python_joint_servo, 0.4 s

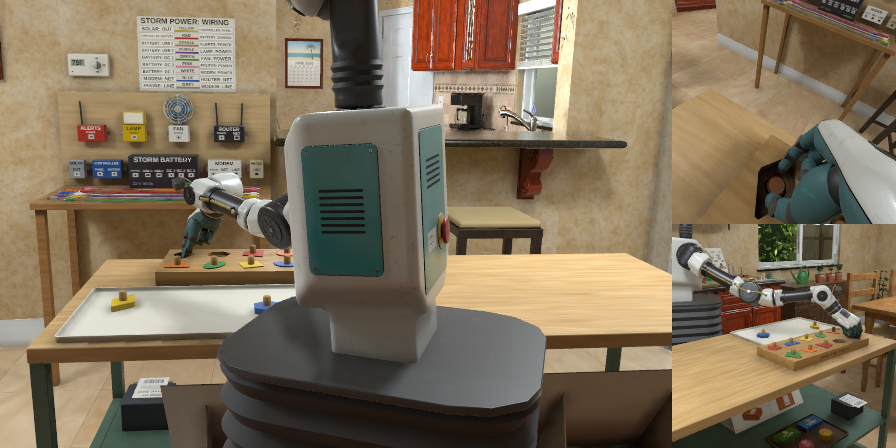R joints 57 32 41 17 -55 38, 655 -583 42, 31 22 -93, 59 -81 0, 16, tips 15 25 124, 15 68 125, 7 44 65, -10 43 58, -22 40 53. Torso joints 283. Base. Camera -231 794 461, 32 -92 -21, -94 -33 2
arm.servo_j([0.999, 0.565, 0.721, 0.290, -0.966, 0.664])
arm.gripper.move(0.016)
arm.move_thumb(0.015, 0.025, 0.124)
arm.move_index(0.015, 0.068, 0.125)
arm.move_middle(0.007, 0.044, 0.065)
arm.move_ring(-0.010, 0.043, 0.058)
arm.move_little(-0.022, 0.040, 0.053)
torso.move(0.283)
base.move(0.000, 0.000, 0.000)

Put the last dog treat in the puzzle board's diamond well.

arm.servo_j([0.994, 0.565, 0.725, 0.290, -0.965, 0.666])
arm.gripper.move(0.022)
arm.move_thumb(0.016, 0.021, 0.125)
arm.move_index(0.015, 0.071, 0.125)
arm.move_middle(0.006, 0.044, 0.074)
arm.move_ring(-0.010, 0.040, 0.066)
arm.move_little(-0.021, 0.039, 0.060)
